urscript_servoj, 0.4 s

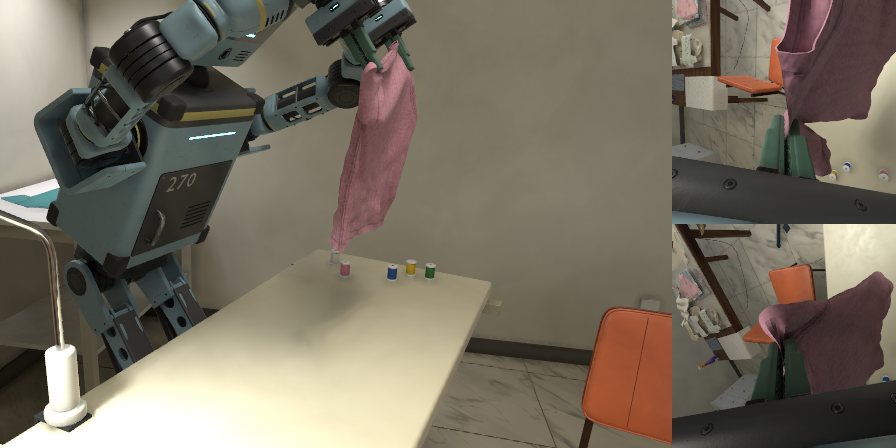R joints 144 26 -72 71 -99 99 -50, 619 -174 1312, 57 6 -82, -82 -6 -58, 4. L joints 135 8 -52 67 64 -109 -36, 599 54 1318, 58 -12 -81, -82 -8 -57, 3. Torso joints 412. Base. Camera 971 -1042 1303, -40 87 -27, 90 43 5
servoj([2.5114, 0.4458, -1.2649, 1.2316, -1.7217, 1.7293, -0.8762]) # right
rq_move(245) # right
servoj([2.3560, 0.1322, -0.9040, 1.1734, 1.1091, -1.9005, -0.6316]) # left
rq_move(249) # left
set_torso([0.412])
set_base([0.000, 0.000, 0.0000])

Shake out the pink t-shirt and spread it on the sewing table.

servoj([2.5159, 0.4453, -1.2632, 1.2417, -1.7200, 1.7341, -0.8682]) # right
rq_move(255) # right
servoj([2.3573, 0.1403, -0.9016, 1.1913, 1.1116, -1.9103, -0.6265]) # left
rq_move(255) # left
set_base([0.063, -0.039, 0.0472])
